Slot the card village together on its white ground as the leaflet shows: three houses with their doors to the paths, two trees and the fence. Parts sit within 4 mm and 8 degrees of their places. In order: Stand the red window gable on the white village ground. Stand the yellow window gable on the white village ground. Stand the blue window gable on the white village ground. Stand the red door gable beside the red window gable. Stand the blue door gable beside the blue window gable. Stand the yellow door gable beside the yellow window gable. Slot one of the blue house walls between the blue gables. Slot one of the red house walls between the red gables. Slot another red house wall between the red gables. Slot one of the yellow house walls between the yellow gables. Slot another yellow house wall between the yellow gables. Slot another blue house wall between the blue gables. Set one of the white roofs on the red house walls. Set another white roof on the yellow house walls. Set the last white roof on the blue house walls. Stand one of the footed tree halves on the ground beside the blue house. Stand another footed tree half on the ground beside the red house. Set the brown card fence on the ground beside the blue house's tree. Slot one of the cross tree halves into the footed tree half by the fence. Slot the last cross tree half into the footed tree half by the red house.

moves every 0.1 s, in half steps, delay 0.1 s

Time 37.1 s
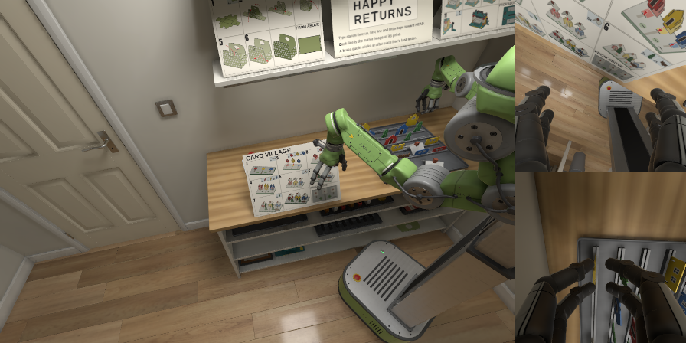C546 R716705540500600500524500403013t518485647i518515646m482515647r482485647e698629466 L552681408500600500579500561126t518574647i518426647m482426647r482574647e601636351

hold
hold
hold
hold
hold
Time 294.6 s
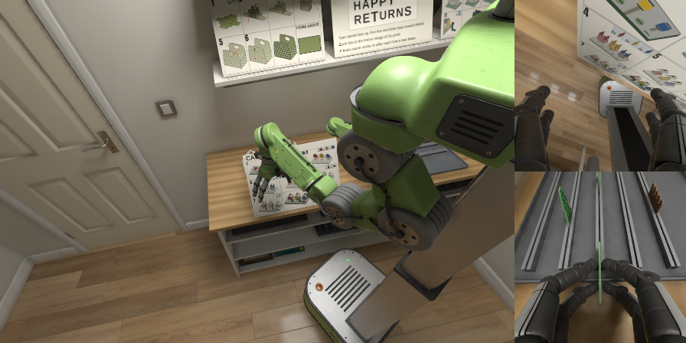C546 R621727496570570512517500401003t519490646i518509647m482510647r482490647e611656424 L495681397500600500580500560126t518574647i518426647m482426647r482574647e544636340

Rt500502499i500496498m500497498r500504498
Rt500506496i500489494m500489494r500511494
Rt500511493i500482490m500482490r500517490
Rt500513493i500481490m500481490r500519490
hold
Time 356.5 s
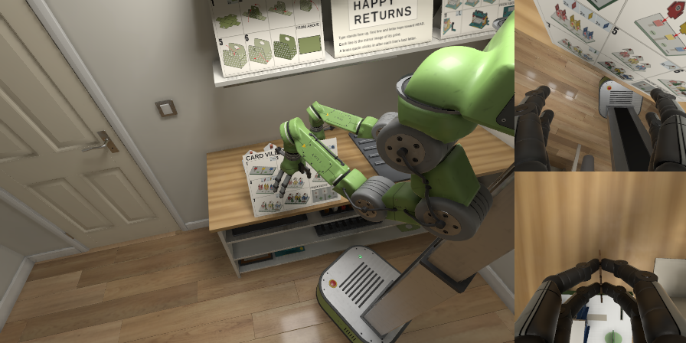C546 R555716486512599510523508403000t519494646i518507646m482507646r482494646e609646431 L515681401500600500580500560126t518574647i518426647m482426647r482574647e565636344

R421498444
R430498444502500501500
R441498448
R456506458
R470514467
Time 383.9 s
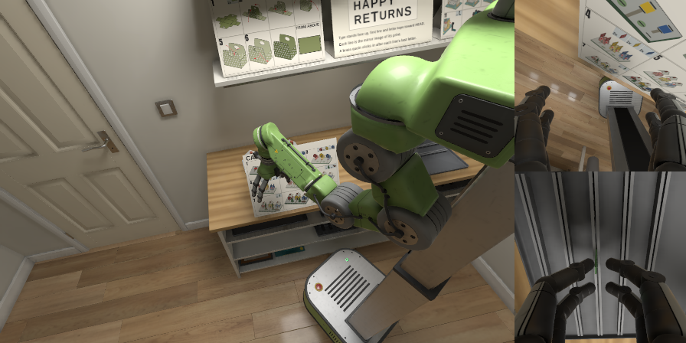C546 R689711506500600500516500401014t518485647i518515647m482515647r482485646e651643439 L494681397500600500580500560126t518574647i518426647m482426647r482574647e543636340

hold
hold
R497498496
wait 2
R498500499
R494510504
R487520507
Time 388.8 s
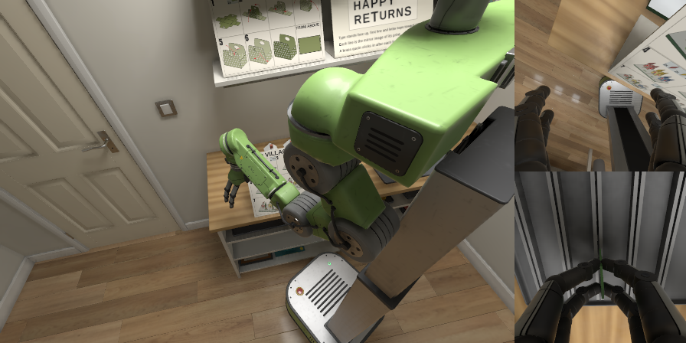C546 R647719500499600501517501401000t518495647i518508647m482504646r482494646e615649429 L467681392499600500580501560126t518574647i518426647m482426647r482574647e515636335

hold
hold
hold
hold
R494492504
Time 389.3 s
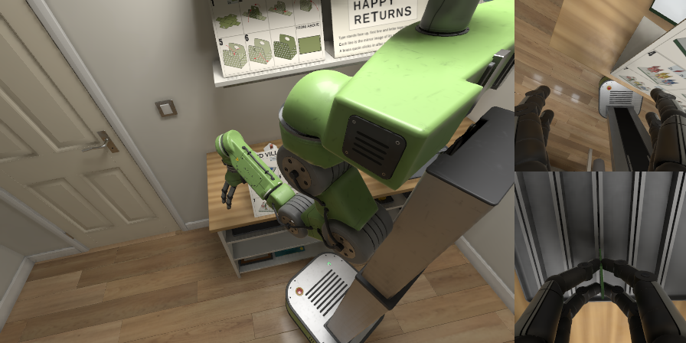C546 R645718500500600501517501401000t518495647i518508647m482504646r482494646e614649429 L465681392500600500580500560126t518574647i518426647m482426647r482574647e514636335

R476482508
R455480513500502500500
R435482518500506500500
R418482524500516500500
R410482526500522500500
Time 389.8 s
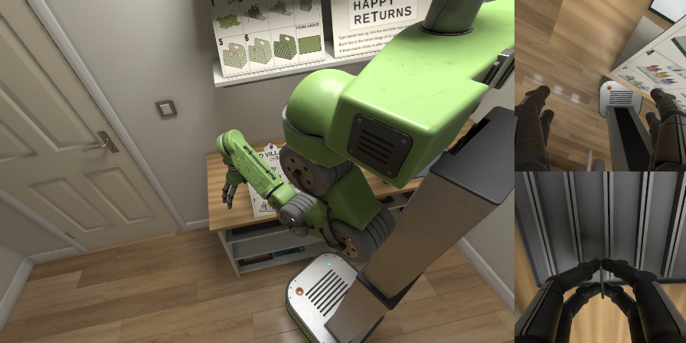C546 R634715504500600501513501401000t518495647i518508647m482504646r482494646e611649430 L465681392500600500580500560126t518574647i518426647m482426647r482574647e514636335

R407480524500526500500
R403478523499528502500
R401478519501528503500
R398478515502528501500
R396478510500528500500
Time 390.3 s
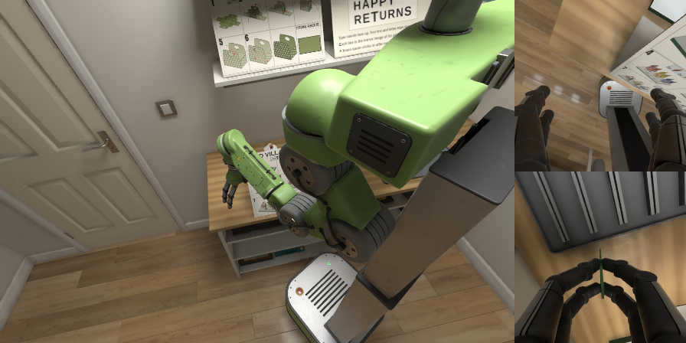C546 R608710511500600501488501401000t518495647i518508647m482504646r482494646e602648433 L465681392500600500580500560126t518574647i518426647m482426647r482574647e514636335

R395478507499530502500
R397478504501530503500
R399478500501528503500
R400476494499530502500
R400476490500530500500
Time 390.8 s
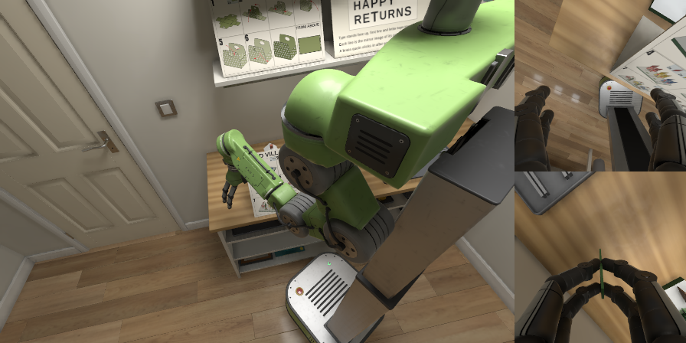C546 R580704513500600501461501408000t518495647i518508647m482504646r482494646e592647436 L465681392500600500580500560126t518574647i518426647m482426647r482574647e514636335

R398478484500530500500
R398476480499530502500
R401476474499530502500
R403478471501530503500
R403478466502530501500
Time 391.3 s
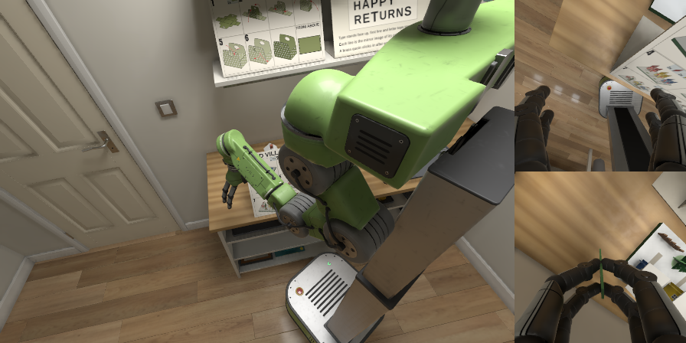C546 R552698508501600500437501423000t518495647i518508647m482504646r482494646e581645436 L465681392500600500580500560126t518574647i518426647m482426647r482574647e515636335

R405476461500530500500
R407476457499530502500
R409478454499530502500
R411478450499530502500
R414480445499528502500
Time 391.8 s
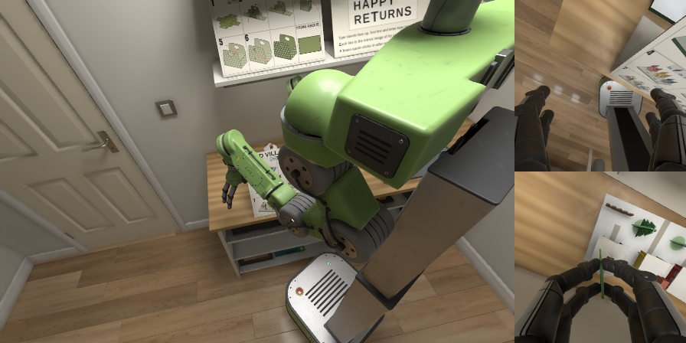C546 R526692497501600500417501444000t518495647i518508647m482504646r482494646e570643434 L465681392500600500580500560126t518574647i518426647m482426647r482574647e515636335

R415484441499528502500
R417492438499528502500
R419496434500528500500
R420498432500526500500
R424498430499520502500
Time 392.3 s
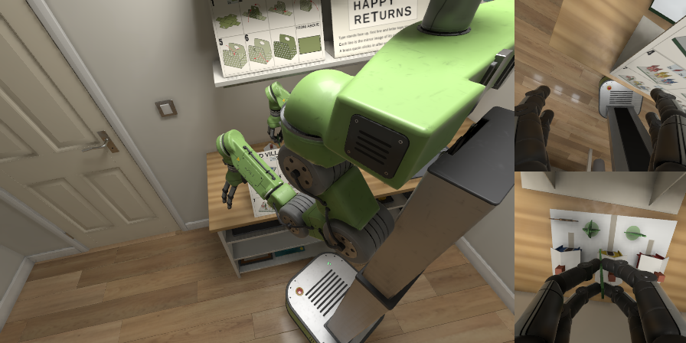C546 R503690481501600500405501468000t518495647i518508647m482504646r482494646e559641429 L465681392500600500580500560126t518574647i518426647m482426647r482574647e515636335

R431500433501514503500
R447516446499508502500
R464532461499502502500
R484542478
R497544492
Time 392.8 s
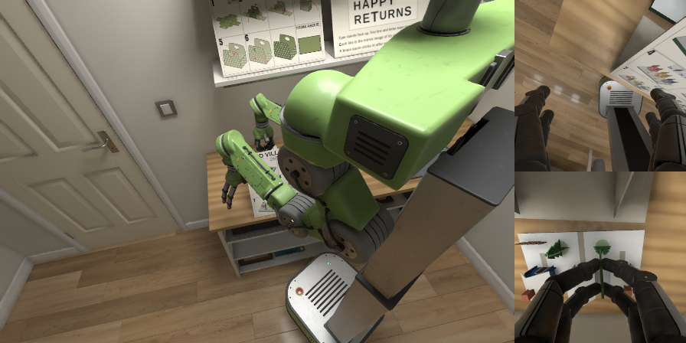C546 R488695467501600500403501476000t518495647i518508647m482504646r482494646e551641423 L465681392500600500580500560126t518574647i518426647m482426647r482574647e515636335

R503536499
R504522500
R504510500
hold
hold
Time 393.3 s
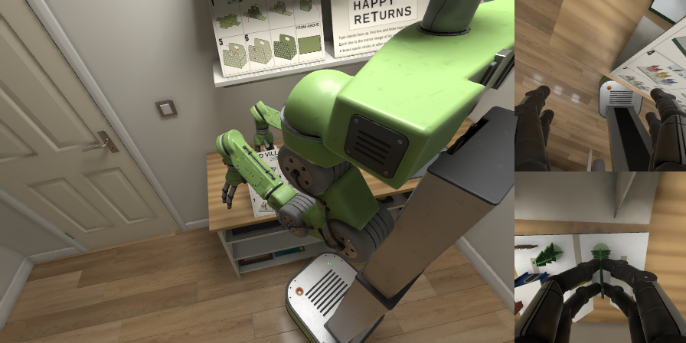C546 R488702466500600500403500476000t518495647i518508647m482504646r482494646e551642422 L465681392500600500580500560126t518574647i518426647m482426647r482574647e515636335

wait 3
R504498500
hold
hold
R503498499
hold
R503500499
R501506498498500504500
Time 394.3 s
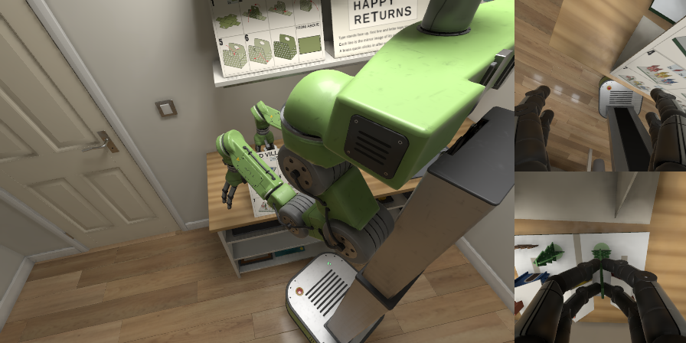C546 R488702467500600500403500476000t518495647i518508647m482504646r482494646e552642422 L465681392500600500580500560126t518574647i518426647m482426647r482574647e515636335

R501512498499498506500
R503516499
R503516499499500502500
R501516498
R501518498
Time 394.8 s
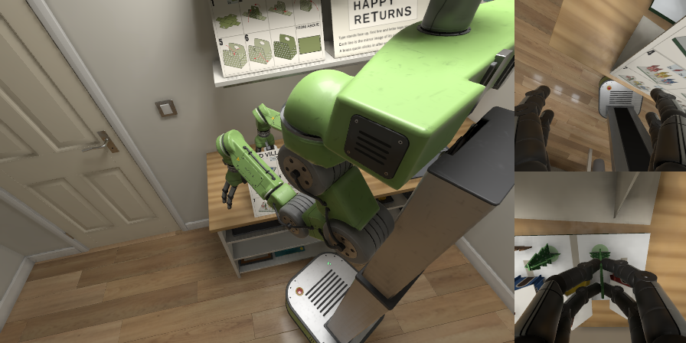C546 R488706466497600499403497476000t518495647i518508647m482504646r482494646e553643422 L465681392500600500580500560126t518574647i518426647m482426647r482574647e515636335

R503520499
R503520499
R502520501
R503520499
R503518499
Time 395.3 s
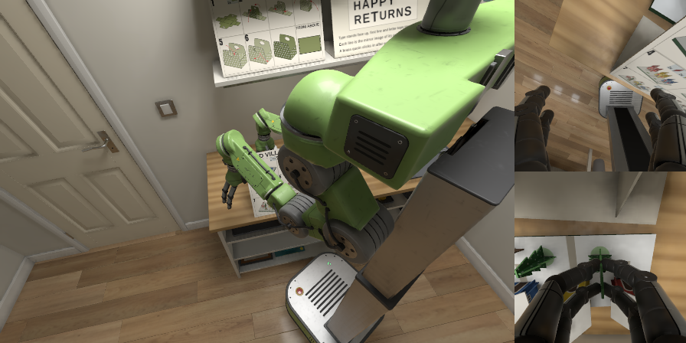C546 R488712467498600499403497476000t518495647i518508647m482504646r482494646e552644422 L465681392500600500580500560126t518574647i518426647m482426647r482574647e515636335

R503514499
R503510499
R501508498
R501504498
hold
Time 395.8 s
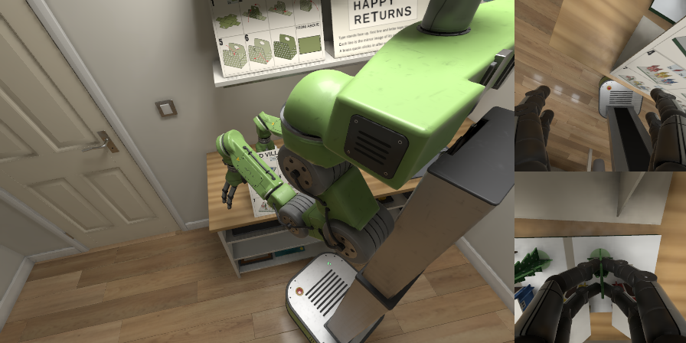C546 R488716466497600499403497476000t518495647i518508647m482504646r482494646e552644423 L465681392500600500580500560126t518574647i518426647m482426647r482574647e515636335

hold
R502510501
R502522501
R502528501
R502526501
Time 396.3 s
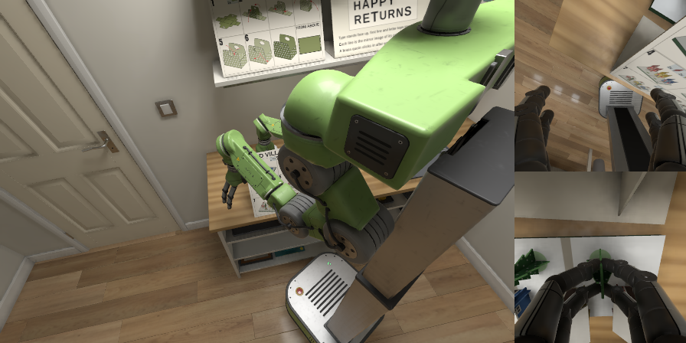C546 R488719467498600499403497476000t518495647i518508647m482504646r482494646e551643423 L465681392500600500580500560126t518574647i518426647m482426647r482574647e515636335

R503518499
R504512497
hold
hold
R503502499
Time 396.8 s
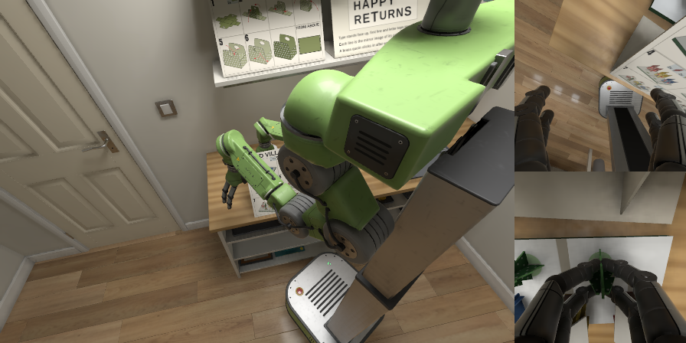C546 R488723467497600499403497476000t518495647i518508647m482504646r482494646e551642424 L465681392500600500580500560126t518574647i518426647m482426647r482574647e515636335

hold
Rt500510496i500483492m500486493r500513494
Rt500503499i500494498m500495498r500505498
R503500499t500499500i500501500m500501500r500499500
Rm500501500r500499500
Rt500499500i500502500m500502500r500499500
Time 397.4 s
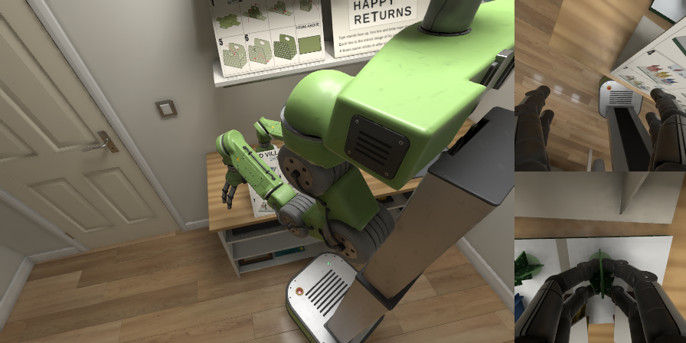C546 R488723467497600499403497476000t519494647i518509647m482505646r482493646e551642424 L465681392500600500580500560126t518574647i518426647m482426647r482574647e514636335

Rt500498500i500502500r500498500
Rt500493500i500505500m500506500r500495500
Rt500492499i500506499m500507500r500493500
Ri500504499r500496500
Rt500498500m500504500r500498500
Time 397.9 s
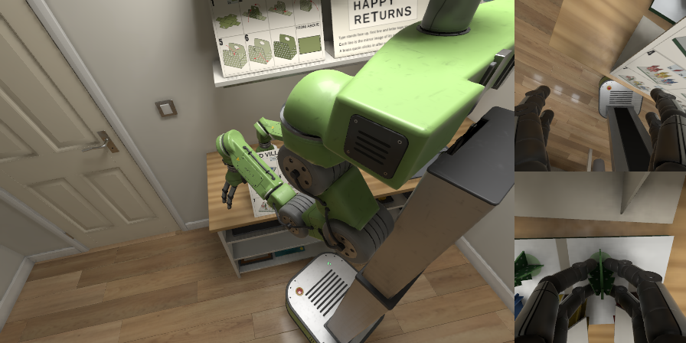C546 R488723467497600499403497476011t519487647i518514647m482511646r482488646e551642424 L465681392500600500580500560126t518574647i518426647m482426647r482574647e515636335

R503494499
R503482499
R503466499
R503446499
R505432498t500497500i500502500m500503500r500496500
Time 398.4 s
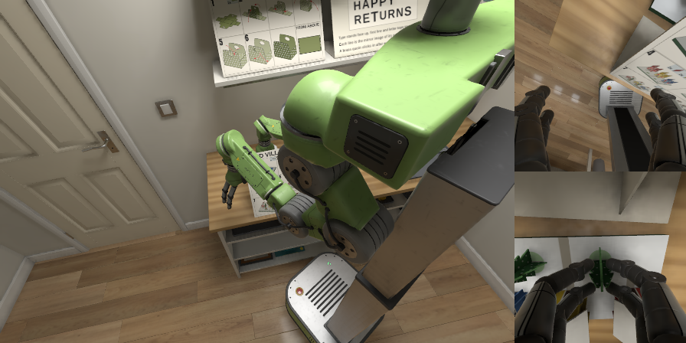C546 R488719467497600499403497476015t519485647i518515646m482515646r482486646e552643423 L465681392500600500580500560126t518574647i518426647m482426647r482574647e515636335

R518422505500498500500t500492500i500508500m500509500r500491500
R534424513500494500500t500487499i500513500m500514500r500486500
R551450519500482500500t500484499i500517500m500517500r500483500
R562478523502470501500t500483500i500518500m500518500r500482500
R570492526502464501500t500483500i500518500m500518500r500482500
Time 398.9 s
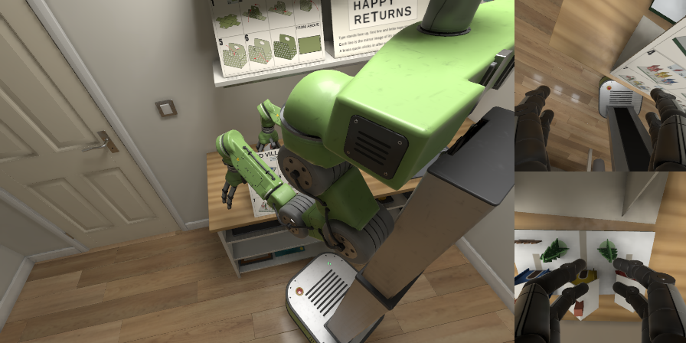C546 R494702469496600500405496469040t518472646i518528646m482528647r482473646e557646422 L465681392500600500580500560126t518574647i518426647m482426647r482574647e515636335

R570492526503464499500t500483500i500518500m500518500r500482500
R569492524503464499500t500483500i500518500m500518500r500482500
R568494521502462501500t500482500i500518500m500518500r500482500
R570494522502462501500i500513500m500513500r500487500
R570492522503464499500
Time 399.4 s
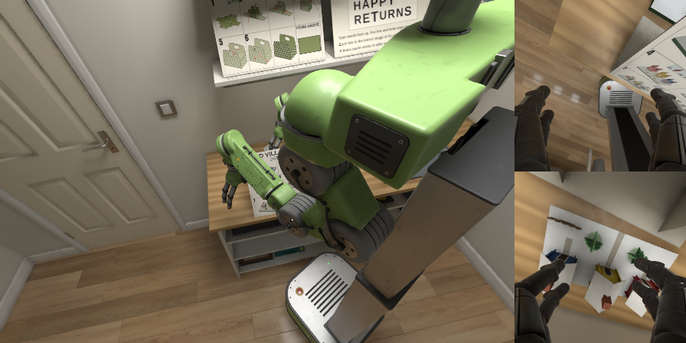C546 R512700476494600501421496439096t519443647i518556647m482556647r482444647e568650421 L465681392500600500580500560126t518574647i518426647m482426647r482574647e515636335

R569492519503464499500
R569492519502462501500
R569492519502464501500
R569492519504464502500
R570494517504464502500
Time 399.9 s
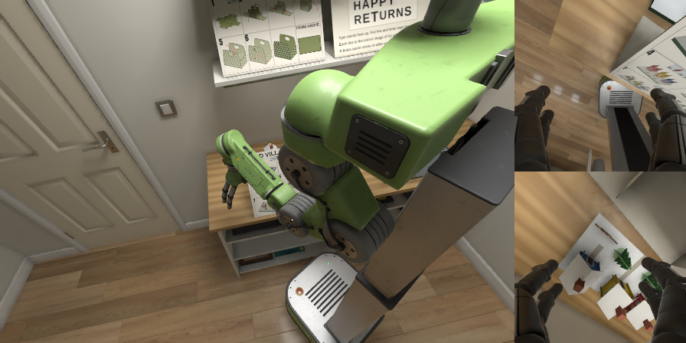C546 R531698482493600501446496416109t519437646i518562647m482563647r482438647e578652419 L465681392500600500580500560126t518574647i518426647m482426647r482574647e514636335

R571494516502464501500
R571492516503462499500
R571492516503462499500
R569492515502464501500
R567492514502466501500
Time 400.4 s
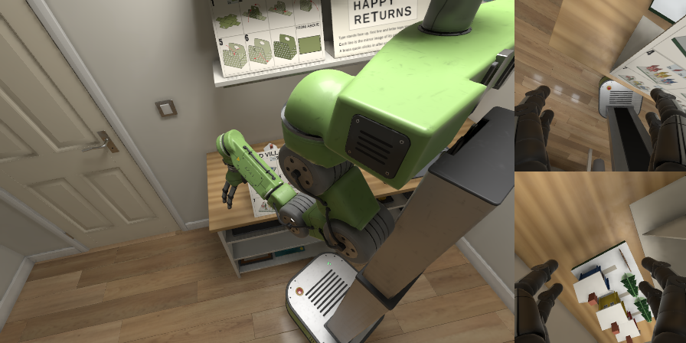C546 R550696487491600500479498402109t519437646i518563647m482563647r482438647e585652418 L465681392500600500580500560126t518574647i518426647m482426647r482574647e514636335

R562494511504468502500
R554494509502472501500
R548494507503480499500
R544494507503488499500
R536494505500494500500
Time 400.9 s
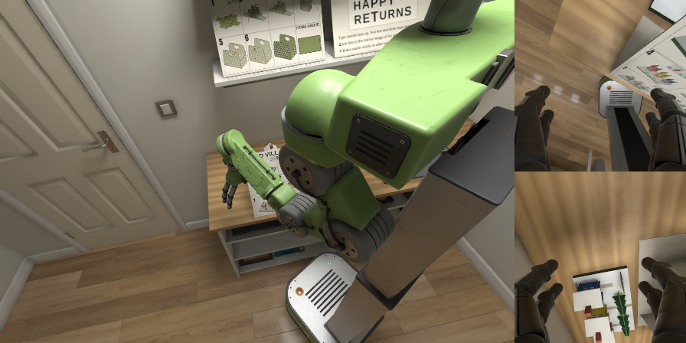C546 R566694490489599499506500400109t519437646i518563647m482563647r482438647e590651418 L465681392500600500580500560126t518574647i518426647m482426647r482574647e514636335

R524496501
R513498500
hold
hold
hold
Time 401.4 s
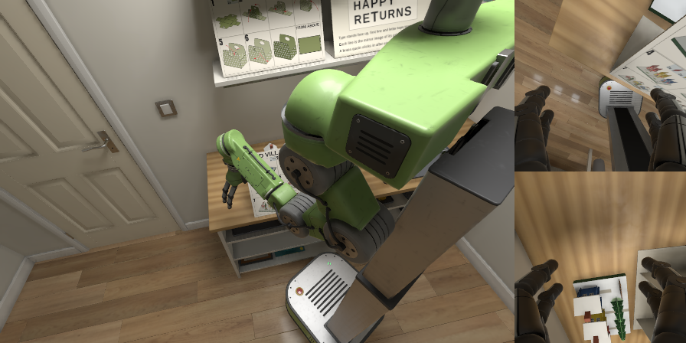C546 R571694491489599499509500400109t519437646i518563647m482563647r482438647e592650418 L465681392500600500580500560126t518574647i518426647m482426647r482574647e514636335

hold
hold
R499498497
hold
R499498497
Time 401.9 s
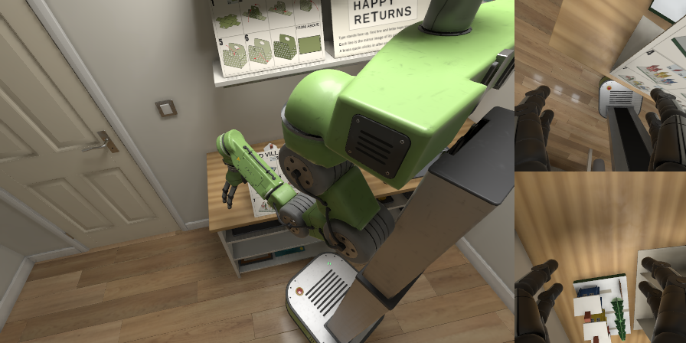C546 R571694491489599499509500400109t519437646i518563647m482563647r482438647e592650418 L465681392500600500580500560126t518574647i518426647m482426647r482574647e514636335

hold
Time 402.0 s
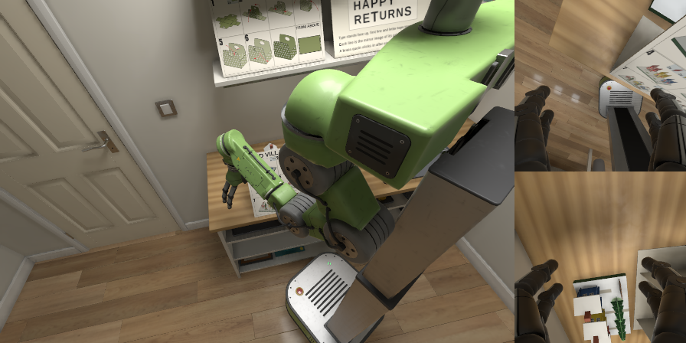C546 R571694491489599499509500400109t519437646i518563647m482563647r482438647e592650418 L465681392500600500580500560126t518574647i518426647m482426647r482574647e514636335

hold
hold
hold
hold
hold
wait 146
done
